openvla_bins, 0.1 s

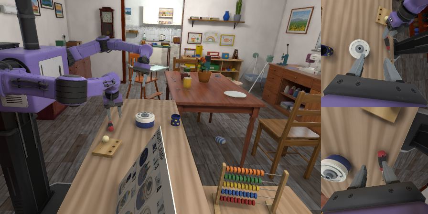R -248 48 1087, -3 83 55, -94 17 -30, 46. L -131 -136 1177, -22 97 -12, -98 -22 5, 54. Base. Camera 1328, 5 -93 -37

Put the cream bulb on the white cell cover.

140 126 112 126 126 121 124 122 139 118 137 117 128 146 128 128 128
